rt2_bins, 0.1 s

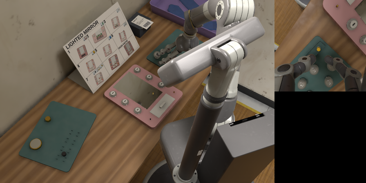R 549 -113 113, 2 6 -100, 28 96 6, 21, tips 0 -23 175, 30 122 159, 0 21 178, -30 125 157. Base. Camera -357 430 1270, 55 -18 -81, -31 -95 0

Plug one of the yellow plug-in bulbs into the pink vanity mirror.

0 128 128 122 128 128 128 219 128 128 128 128 128 128 128 128 128 128 128 128 128 128 128
